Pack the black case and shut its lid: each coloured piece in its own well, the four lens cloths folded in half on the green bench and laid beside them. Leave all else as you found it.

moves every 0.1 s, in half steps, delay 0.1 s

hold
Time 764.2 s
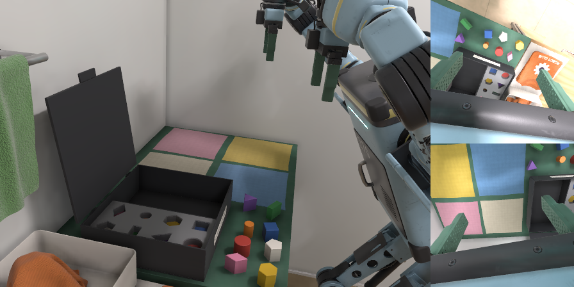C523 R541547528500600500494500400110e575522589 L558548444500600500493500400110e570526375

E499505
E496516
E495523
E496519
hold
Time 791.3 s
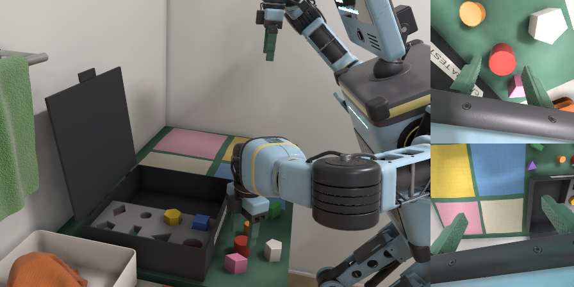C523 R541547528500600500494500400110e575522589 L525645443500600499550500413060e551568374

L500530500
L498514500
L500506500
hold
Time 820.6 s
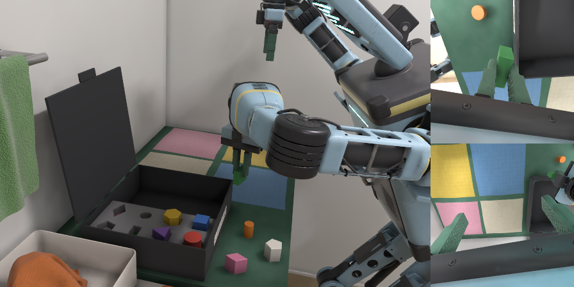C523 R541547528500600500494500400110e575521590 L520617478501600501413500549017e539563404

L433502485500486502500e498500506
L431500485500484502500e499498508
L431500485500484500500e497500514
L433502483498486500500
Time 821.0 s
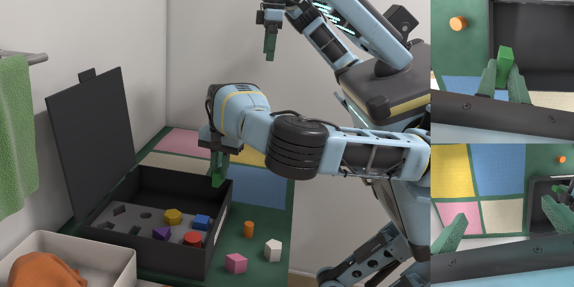C523 R541547528500600500494500400110e575521590 L505617475500600501408500539017e538563405

L433502483498486502500
L433502485500484502500
L437502485500486502500
L445502486500488500500
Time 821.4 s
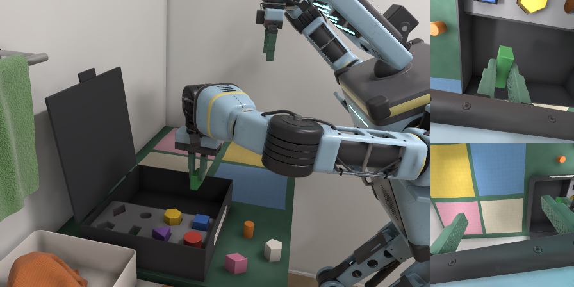C523 R541547528500600500494501400110e575521590 L491618471500600501404500528017e537565410

L459500491500490500500
L471500494
L486500497500498502500
L496500498
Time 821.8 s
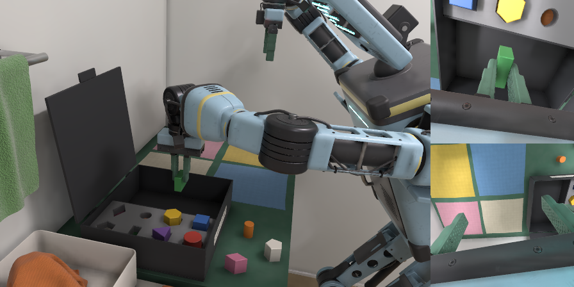C523 R541547528500600500494501400110e575521590 L483618469500600501403500523017e537566414

hold
hold
hold
B502504500
B506510500
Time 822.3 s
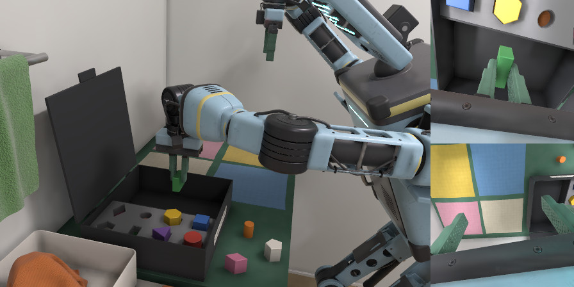C523 R541547528500600500494500400110e575521589 L483618469500600501403500522017e536566413

B511517500
B515523500
B518528500
B520532500
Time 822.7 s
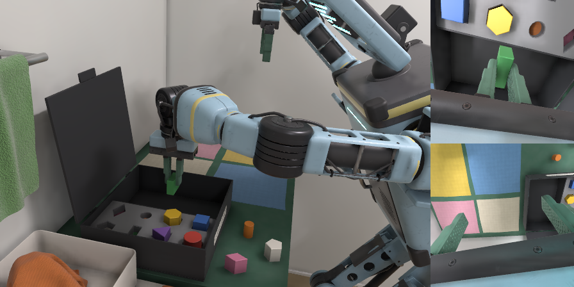C523 R535547521500600500494500400110e569521580 L477618461500600501403499522017e530566405

B521534500
B521535500
B521533500
B519530500
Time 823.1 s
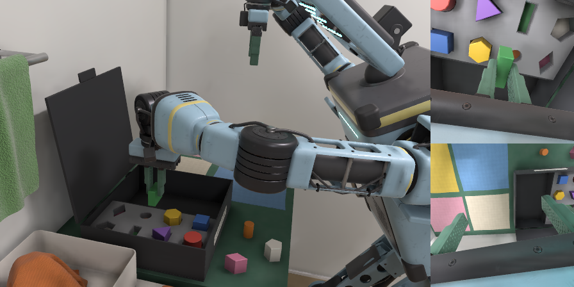C523 R525547506500600500494501400110e559521566 L467618447500600501403500522017e520566391

B517527500
B513521500
B509515500
B505508500
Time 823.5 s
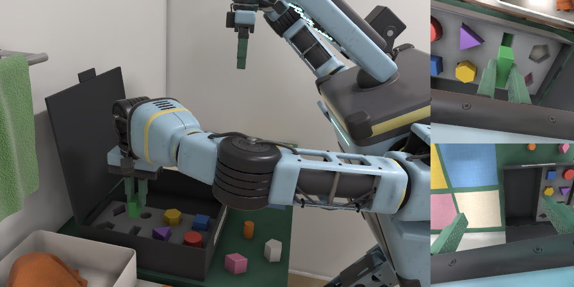C523 R518547496500600501494501400110e552521557 L460618437500600501403500522017e514566381

L502498504
hold
hold
hold
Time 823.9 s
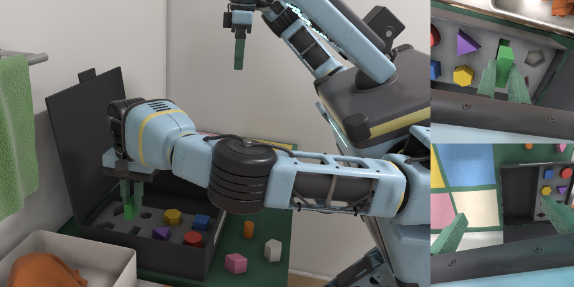C523 R517547495500600500494500400110e552521557 L459618436500600501403500522017e513566381

hold
hold
hold
hold
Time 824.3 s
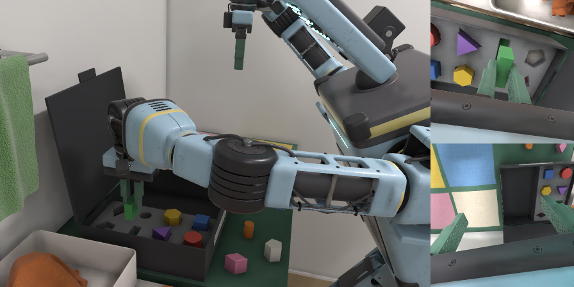C523 R517547495500600500494500400110e552521557 L459618436500600501403500522017e513566381

hold
L500504500
L500506500
L500508502
L500510502
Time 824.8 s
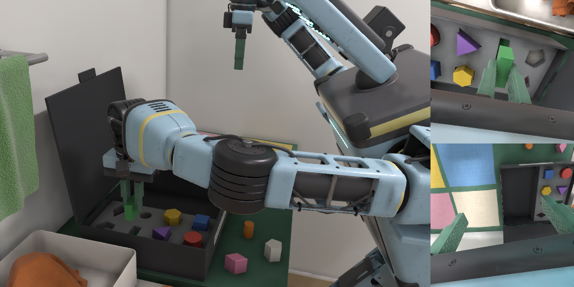C523 R517547495500600500494500400110e552521557 L459619436500600501403500522017e513566381

L500510502
L498510500
L498510500
L500512500
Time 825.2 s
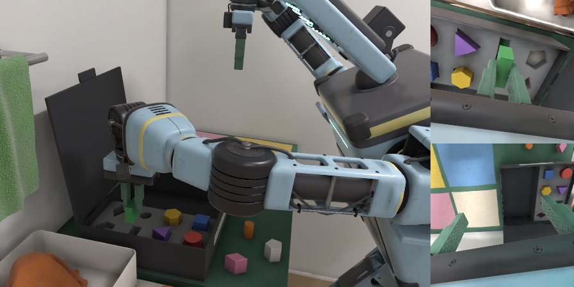C523 R517547495500600500494500400110e552521557 L459621436500600501403500522017e513567381

L500512502
L500512502
L500510502
L500510500
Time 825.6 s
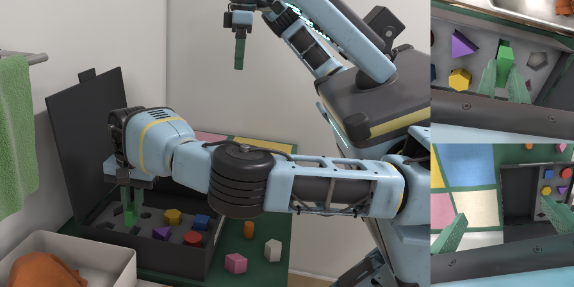C523 R517547495500600500494500400110e552521557 L459623437500600501403500522017e513569382

L500510500
L498510500
L498510502
L500512502
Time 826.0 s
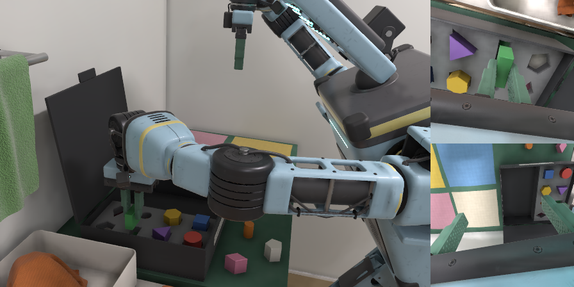C523 R517547495500600500494500400110e552521557 L459626437500600501403500522017e513570382

L500512502
L500510500
L500510500
L500510500
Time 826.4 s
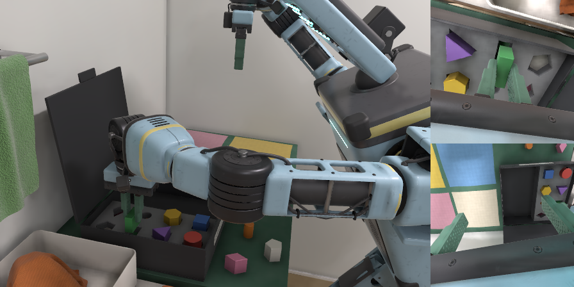C523 R517547495500600500494500400110e552521557 L459628437500600501403500522017e513571382

L498512502
L498510502
L500510500
L500510500
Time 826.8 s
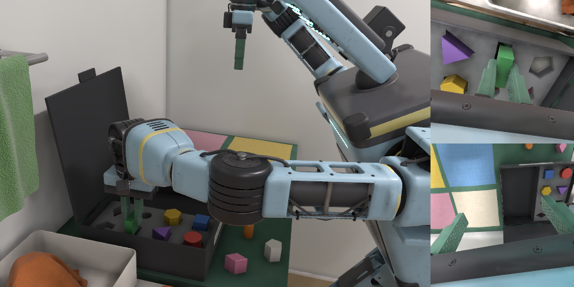C523 R517547495500600500494500400110e552521557 L458630437500600501403500522017e513573382

L500512500
L500512500
L500512500
L500496500
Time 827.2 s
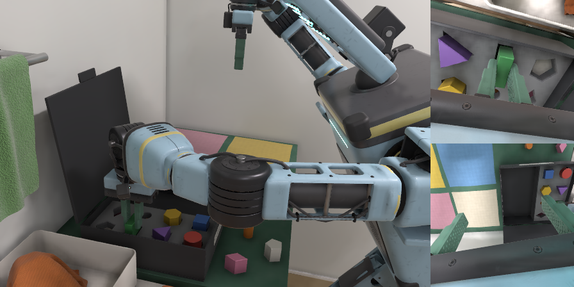C523 R517547495500600500494500400110e552521557 L459633437500600501403500522017e513574383

hold
hold
hold
hold
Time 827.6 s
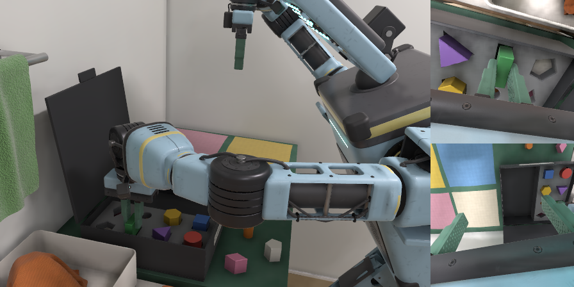C523 R517547495500600500494500400110e552521557 L459632437500600501403500522017e513574382

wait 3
L502500500
L502502500
L500506498
L500508498
L500508500
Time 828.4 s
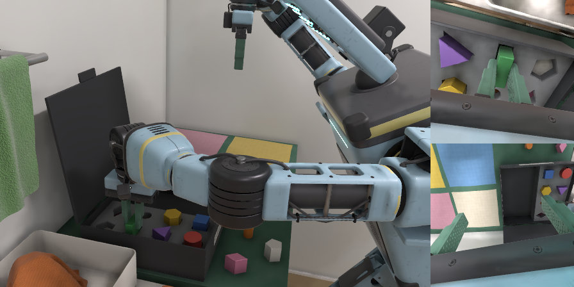C523 R517547495500600500494500400110e552521557 L459633437500600501403500522017e513574382

L500508500
L500508500
L500508500
L500508500
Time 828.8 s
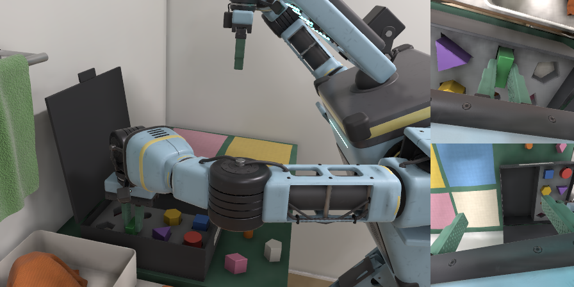C523 R517547495500600500494500400110e552521557 L459635437500600501403500522017e513575382

L500510500
L500510500
L500510500
L500500500
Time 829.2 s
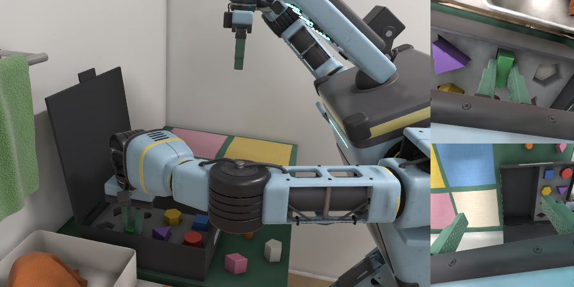C523 R517547495500600500494500400110e552521557 L459636437500600501403499522017e513576382

hold
hold
hold
hold
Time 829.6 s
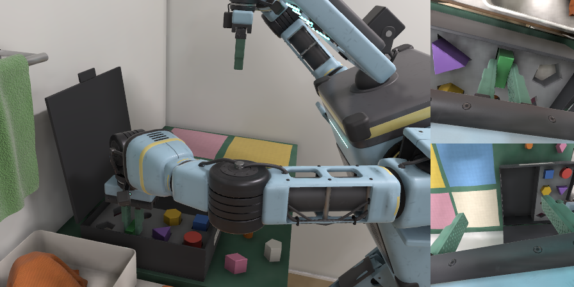C523 R517547495500600500494500400110e552521557 L459636437500600501403499522017e513576382

hold
L500500500500500500511
hold
hold
hold
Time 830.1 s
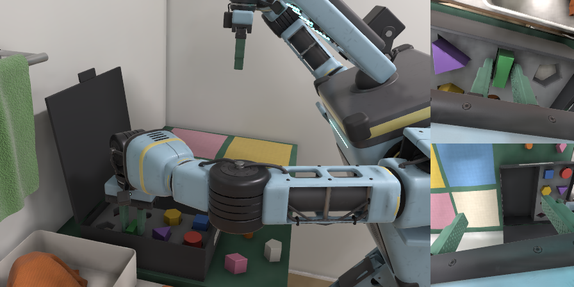C523 R517547495500600500494500400110e552521557 L459636437500600501403499522028e513576382

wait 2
L500488500
L500472500
L502454502
L506446502500498500520
L523454508500492500500
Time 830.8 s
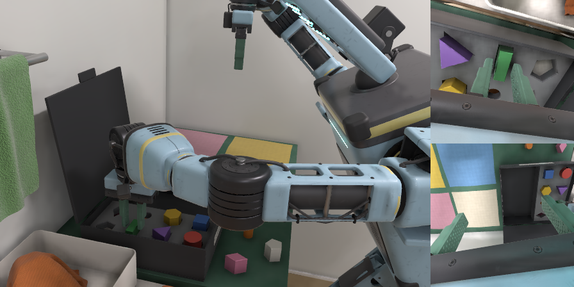C523 R517547495500600500494500400110e552521557 L459629437500600501403499522028e513572382

L541470515500484498500
L558486518500478498500e502486478
L564496519500474500500
L566502519500474500500
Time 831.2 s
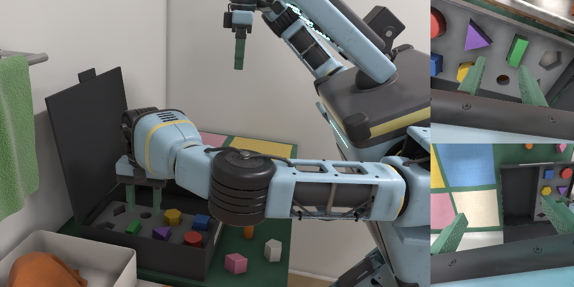C523 R517548495500600500494500400110e552522556 L469624440500600501400500510048e514569377

L564502521500476500500
L564504521500476498500
L566502523500476498500
L566502521500474500500e502496494
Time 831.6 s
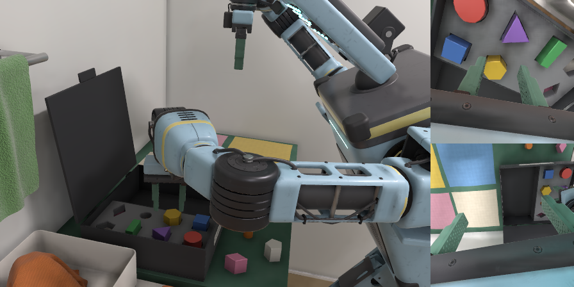C523 R517547495500600500494500400110e552522556 L482624445500600500400500491048e514570375

L566502521500474500500e502492496
L566502519500476498500e500494502
L566502521500476498500e499498508
L564502521500476500500e499498508
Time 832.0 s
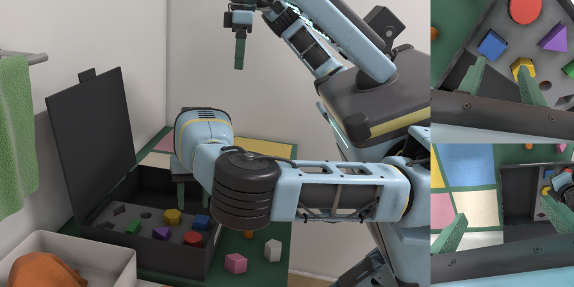C523 R517547495500600500494500400110e552522557 L497625449500600500404500473048e514568375

L566502523500474500500e499496510
L566502521500474500500
L566502521500476498500
L566502521500476498500
